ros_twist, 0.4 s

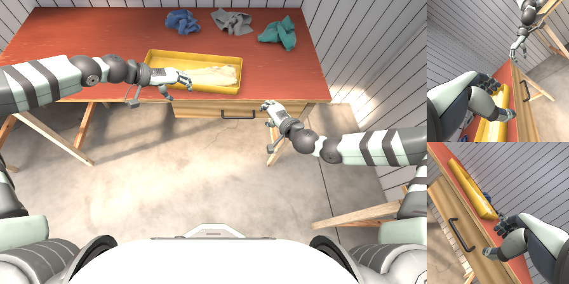R 544 -185 908, 47 17 -86, 81 31 50, 40, tips 13 13 104, 18 66 105, 3 65 106, -11 66 102. L 563 107 1009, 12 -32 -94, -31 89 -34, 55, tips 12 -5 104, 17 -73 105, 4 -73 105, -10 -73 102. Base. Head 0 62. Camera 119 -1 1515, 47 0 -88, 0 -100 0

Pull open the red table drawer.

right_twist: {linear: {x: 0.060, y: 0.108, z: -0.155}, angular: {x: 0.08, y: -0.29, z: -0.52}}
right_gripper: {position: 0.040}
right_thumb: {thumb_x: 0.000, thumb_y: 0.000, thumb_z: 0.000}
right_index: {index_x: 0.000, index_y: 0.000, index_z: 0.000}
right_middle: {middle_x: 0.000, middle_y: 0.000, middle_z: 0.000}
right_ring: {ring_x: 0.000, ring_y: 0.000, ring_z: 0.000}
left_twist: {linear: {x: 0.000, y: 0.001, z: 0.000}, angular: {x: 0.00, y: 0.00, z: 0.00}}
left_gripper: {position: 0.055}
left_thumb: {thumb_x: 0.000, thumb_y: 0.000, thumb_z: 0.000}
left_index: {index_x: 0.000, index_y: 0.000, index_z: 0.000}
left_middle: {middle_x: 0.000, middle_y: 0.000, middle_z: 0.000}
left_ring: {ring_x: 0.000, ring_y: 0.000, ring_z: 0.000}
cmd_vel: {linear: {x: 0.000, y: 0.000}, angular: {z: 0.000}}
head: {pan: 0.00, tilt: 0.00}
